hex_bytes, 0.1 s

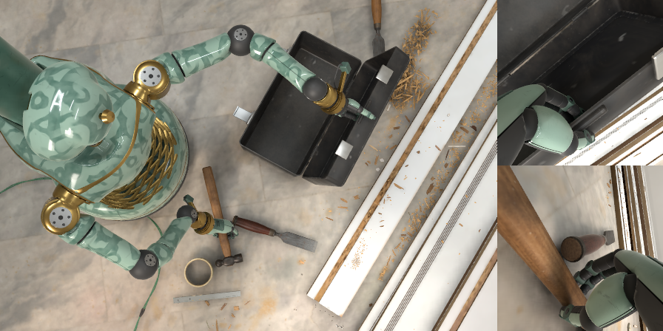R -88 1619 -9, -4 92 -40, 100 6 4, 20, tips 13 24 104, 21 55 106, 5 58 105. L 305 1323 293, 93 14 -33, 13 -99 -5, 2, tips 13 -36 103, 19 -51 104, 6 -51 105. Camera 1644, -1 99 13, 100 1 0

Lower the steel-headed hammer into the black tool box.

8737BC7D487D80D8D7EFF800800800800800800800800800800800800800800800FFF800800800800800800800800800
